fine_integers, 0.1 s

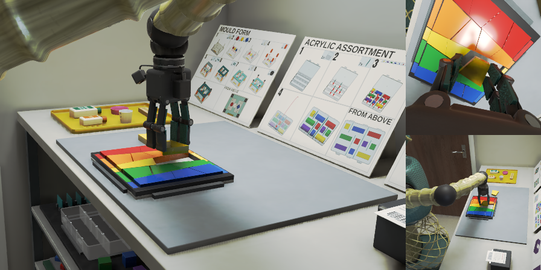R 645 -95 931, 1 0 -100, 100 7 1, 54. Base. Camera -28 -915 1236, 66 70 -27, 73 -68 3
64550,-9536,93118,21422,22901,60,5417,0,0,0

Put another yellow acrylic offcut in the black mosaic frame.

64457,-9365,92867,21472,22917,104,4560,7,5,3
